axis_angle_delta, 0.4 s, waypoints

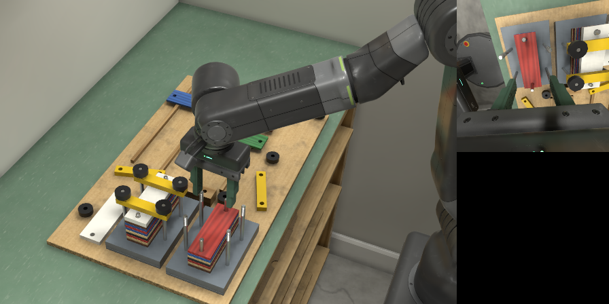R 501 140 155, 0 0 -100, 100 -4 0, 56. Base. Camera 153 911 1008, 29 -69 -66, -91 -41 3

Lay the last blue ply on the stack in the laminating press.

position: 6.8 -11.2 -1.9; rotation: 0.01 0.01 -1.00 26.0
base: 0.0 0.0 0.0
